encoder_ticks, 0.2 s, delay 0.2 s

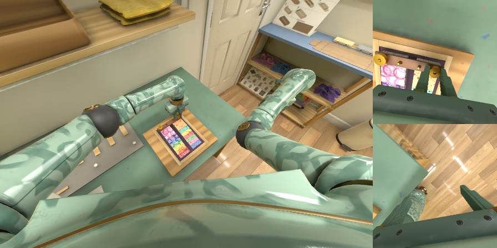R joints 44 -5 53 86 94 135 75, 438 -457 118, 0 0 -100, 0 -100 0, 110. L joints 64 -1 -79 53 88 -97 116, 504 -3 75, 0 1 -100, 54 -84 -1, 22. Torso joints 415. Base. Camera 109 -7 636, 51 -6 -86, -11 -99 0
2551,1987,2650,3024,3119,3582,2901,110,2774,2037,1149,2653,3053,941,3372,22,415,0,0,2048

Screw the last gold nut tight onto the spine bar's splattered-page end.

2552,1987,2650,3024,3118,3582,2901,110,2771,2039,1150,2657,3049,943,3186,0,415,0,0,2048
